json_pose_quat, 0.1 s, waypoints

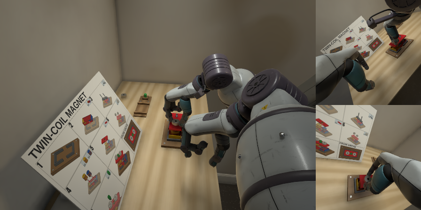R 626 -162 93, 1 2 -100, 92 -39 0, 11, tips 21 37 153, 24 81 154, 9 55 79. L 520 59 153, 1 0 -100, -98 18 -1, 29, tips 22 -24 154, 22 -92 155, 9 -54 92. Base. Camera 523 478 570, 22 -81 -54, -96 -27 0
{"right": {"position": [0.626, -0.162, 0.093], "rotation": [0.004, -0.833, -0.554, -0.009], "gripper": 0.011, "thumb": [0.021, 0.037, 0.153], "index": [0.024, 0.081, 0.154], "middle": [0.009, 0.055, 0.079]}, "left": {"position": [0.520, 0.059, 0.153], "rotation": [0.002, -0.641, 0.767, -0.002], "gripper": 0.029, "thumb": [0.022, -0.024, 0.154], "index": [0.022, -0.092, 0.155], "middle": [0.009, -0.054, 0.092]}, "base": [0.000, 0.000, 0.000]}

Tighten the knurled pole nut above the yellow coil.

{"right": {"position": [0.626, -0.162, 0.094], "rotation": [-0.006, -0.912, -0.409, -0.001], "gripper": 0.000, "thumb": [0.023, 0.045, 0.151], "index": [0.024, 0.074, 0.152]}, "left": {"position": [0.520, 0.059, 0.154], "middle": [0.009, -0.055, 0.092]}, "base": [-0.001, 0.000, 0.000]}
